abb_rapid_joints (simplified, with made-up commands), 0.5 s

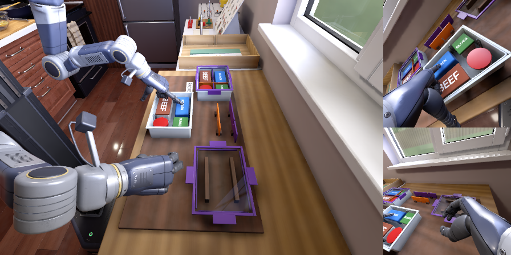R joints 75 4 -48 101 54 -82 -8, 440 -191 146, 0 71 -71, 100 0 0, 20, tips 15 29 125, 23 64 125, 6 64 125, -10 40 66, -22 39 60. L joints 18 -13 -32 112 -19 -77 10, 357 152 57, -18 14 -97, -98 -2 18, 96, tips 11 18 120, 26 -144 97, 6 -43 74, -10 -40 66, -22 -39 60. Torso joints 731. Base. Camera 529 -445 513, -4 70 -71, 100 3 -3
T_ROB_R: MoveAbsJ [74.5,4.0,-47.6,101.2,54.4,-81.5,-7.7], v10, fine, tool0;
T_ROB_R: g_MoveTo 19.8;
T_ROB_R: Set_thumb [14.8,29.4,124.6];
T_ROB_R: Set_index [23.5,64.2,125.1];
T_ROB_R: Set_middle [6.1,64.2,125.2];
T_ROB_R: Set_ring [-9.8,39.8,66.2];
T_ROB_R: Set_little [-21.7,39.2,59.9];
T_ROB_L: MoveAbsJ [18.0,-12.5,-32.2,112.2,-19.5,-77.0,10.1], v10, fine, tool0;
T_ROB_L: g_MoveTo 96.0;
T_ROB_L: Set_thumb [10.7,18.2,120.4];
T_ROB_L: Set_index [26.1,-143.7,97.1];
T_ROB_L: Set_middle [6.1,-43.3,73.7];
T_ROB_L: Set_ring [-9.9,-40.3,66.1];
T_ROB_L: Set_little [-21.6,-39.3,59.6];
Set_torso [731.0];
Set_base [0.0,0.0,0.0];

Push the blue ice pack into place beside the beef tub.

T_ROB_R: MoveAbsJ [74.5,4.1,-47.6,101.2,54.4,-81.5,-7.6], v10, fine, tool0;
T_ROB_R: Set_thumb [14.5,29.5,124.1];
T_ROB_R: Set_index [23.6,64.6,125.2];
T_ROB_R: Set_middle [6.0,64.4,125.3];
T_ROB_R: Set_ring [-9.9,39.8,66.5];
T_ROB_R: Set_little [-21.5,39.2,60.0];
T_ROB_L: MoveAbsJ [17.8,-11.6,-32.9,111.5,-19.4,-78.0,10.9], v10, fine, tool0;
T_ROB_L: g_MoveTo 95.7;
T_ROB_L: Set_thumb [10.7,18.3,120.3];
T_ROB_L: Set_index [30.1,-146.7,93.9];
T_ROB_L: Set_middle [6.1,-43.2,73.4];
T_ROB_L: Set_ring [-9.9,-40.3,65.4];
T_ROB_L: Set_little [-21.4,-39.4,59.7];
Set_base [0.1,0.0,0.0];
